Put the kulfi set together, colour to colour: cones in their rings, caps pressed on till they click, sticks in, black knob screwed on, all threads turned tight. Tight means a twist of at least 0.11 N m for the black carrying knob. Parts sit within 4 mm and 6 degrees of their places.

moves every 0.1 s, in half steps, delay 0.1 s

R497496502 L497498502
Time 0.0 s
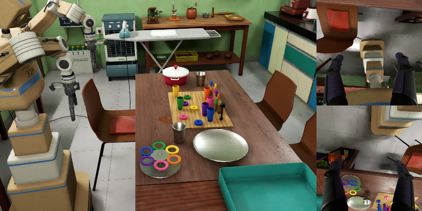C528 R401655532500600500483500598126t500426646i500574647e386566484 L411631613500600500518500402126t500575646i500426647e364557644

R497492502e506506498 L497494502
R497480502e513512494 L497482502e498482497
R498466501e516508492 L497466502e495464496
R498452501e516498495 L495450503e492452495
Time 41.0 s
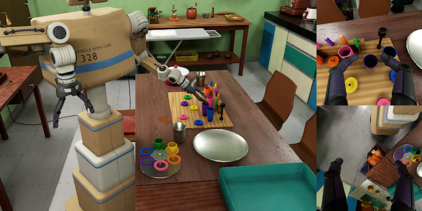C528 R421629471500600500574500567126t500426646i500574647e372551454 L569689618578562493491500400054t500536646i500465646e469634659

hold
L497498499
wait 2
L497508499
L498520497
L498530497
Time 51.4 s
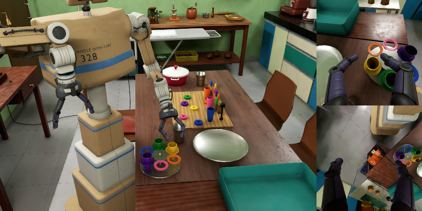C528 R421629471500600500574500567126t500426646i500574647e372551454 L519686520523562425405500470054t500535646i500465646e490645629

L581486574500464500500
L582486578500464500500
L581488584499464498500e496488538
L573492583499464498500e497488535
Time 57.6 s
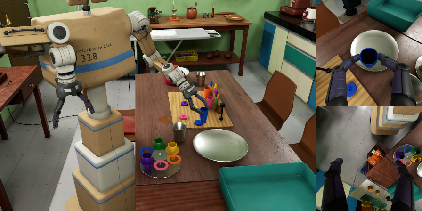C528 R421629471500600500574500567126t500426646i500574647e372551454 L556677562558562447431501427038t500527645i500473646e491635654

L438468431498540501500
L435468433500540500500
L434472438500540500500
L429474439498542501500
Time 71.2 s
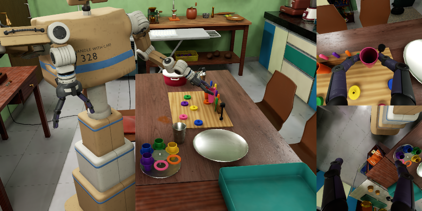C528 R421629471500600500574500567126t500426646i500574647e372551454 L576676615578562491487501401038t500527646i500473646e481629666

L475494407498540501500e529496498
L473494408498540501500e533496495
L470494410500540500500e536498493
L467494409500540500500e538500489
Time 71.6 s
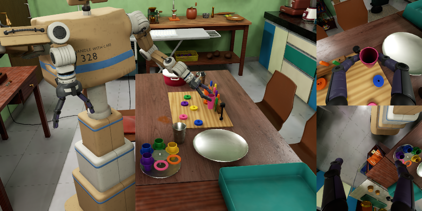C528 R421629471500600500574500567126t500426646i500574647e372551454 L571675595572562469460500408038t500527646i500473646e486628665

L463494407498540501500e541502485
L463494410498540501500e543502482
L461494406500540500500e544504476
L459494407500540500500
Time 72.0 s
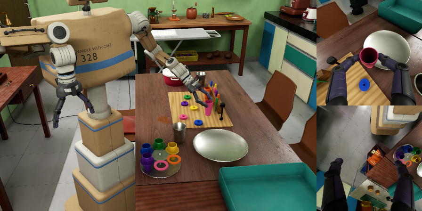C528 R421629471500600500574500567126t500426646i500574647e372551454 L564675576561562450437501423038t500527646i500473646e493629662

L456492410498540501500
L453492409498540501500
L449492411500540500500
L448494412500540500500
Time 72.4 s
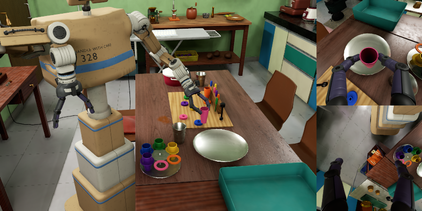C528 R421629471500600500574500567126t500426646i500574647e372551454 L555674556545562436418501443038t500527646i500473646e502631655

L445494412498540501500
L443494413498540501500
L441492417500540500500
L438492416500540500500
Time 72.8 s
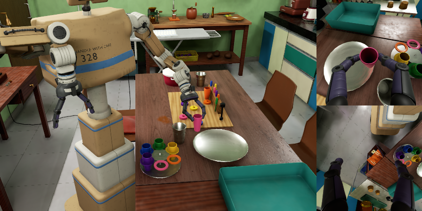C528 R421629471500600500574500567126t500426646i500574647e372551454 L544674538526562426405501468038t500527646i500473646e508633644

L436492420501540502500
L433494419501540502500
L432498420500540500500
L429504424500540500500
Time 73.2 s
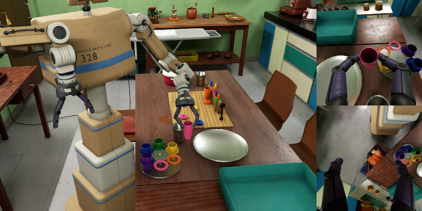C528 R421629471500600500574500567126t500426646i500574647e372551454 L531673520504562422400501496038t500527646i500473646e514635629

L427510428500540500500
L429516432501540502500
L435518440501540502500
L446518449500536500500
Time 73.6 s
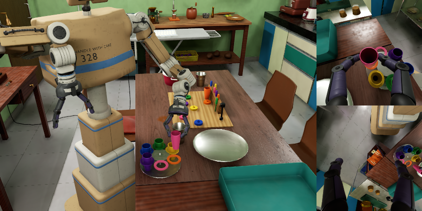C528 R421629471500600500574500567126t500426646i500574647e372551454 L516676504482562424403501524038t500527646i500473646e516635611

L451518458498532501500
L457516463500524500500
L464516471500514500500
L471516478
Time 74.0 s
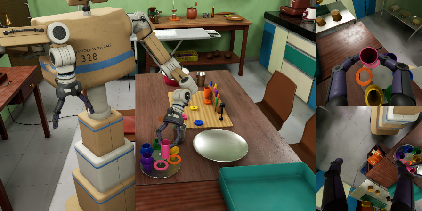C528 R421629471500600500574500567126t500426646i500574647e372551454 L505680495465562430411500545038t500527646i500473646e516631596

L483510489
hold
hold
hold
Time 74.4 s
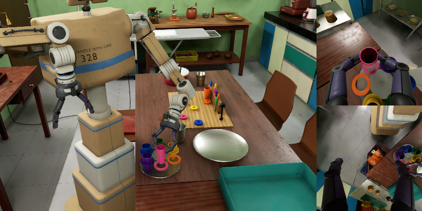C528 R421629471500600500574500567126t500426646i500574647e372551454 L501683491463562431412500547038t500527646i500473646e514631592

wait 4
L499496506
hold
hold
hold
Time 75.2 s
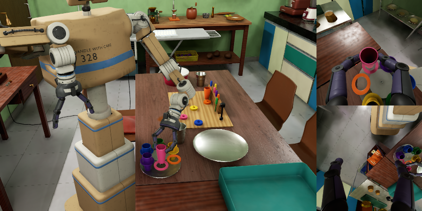C528 R421629471500600500574500567126t500426646i500574647e372551454 L501683492463562431412500547038t500527646i500473646e514631593

L498508504
L496520505
L496524505
L498520504
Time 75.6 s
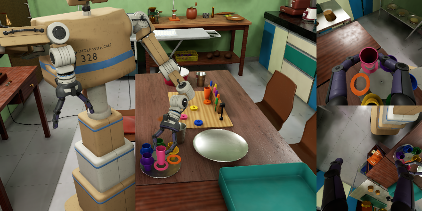C528 R421629471500600500574500567126t500426646i500574647e372551454 L501686492463562431412500547038t500527646i500473646e514632593

L499526503
L499534503
L498546501
L498548501
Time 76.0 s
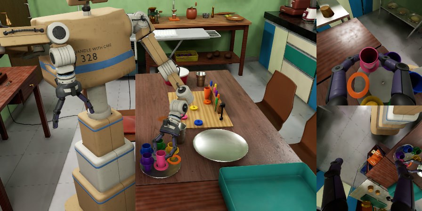C528 R421629471500600500574500567126t500426646i500574647e372551454 L501692492463562431412500547038t500527646i500473646e512632591

L499540503
L501524504
hold
L499500503
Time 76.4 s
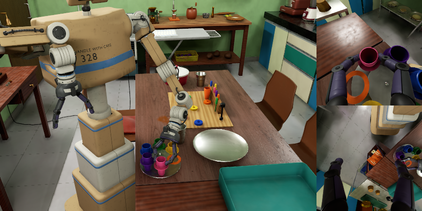C528 R421629471500600500574500567126t500426646i500574647e372551454 L501700492463562431412500547038t500527646i500473646e510631587

hold
hold
Lt500489497i500515497
Lt500496499i500505499
L498498504t500501500i500499500
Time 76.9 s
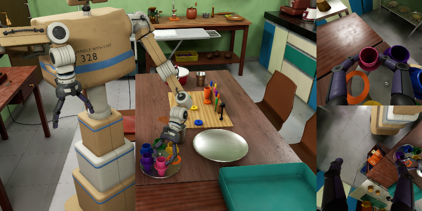C528 R421629471500600500574500567126t500426646i500574647e372551454 L501700492463562431412500547038t500527646i500473646e510631586

Lt500503500i500497500
Lt500505500i500496500
hold
Lt500503500i500499500
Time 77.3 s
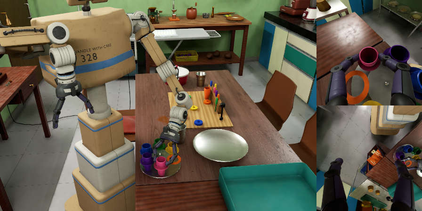C528 R421629471500600500574500567126t500426646i500574647e372551454 L501700492463562431412500547044t500530646i500470646e510631587

Li500499500
hold
hold
L501478504
L505460508t500503500i500497500
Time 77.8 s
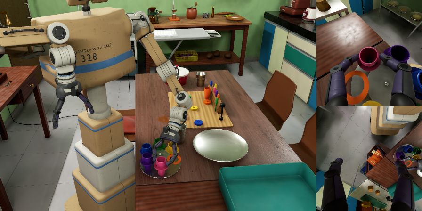C528 R421629471500600500574500567126t500426646i500574647e372551454 L501700492463562431412500547048t500533646i500468646e510631587

L524450525500496500500e526502543
L542450542500490500500e530504561
L549462549500478500500
L554474553498466501500
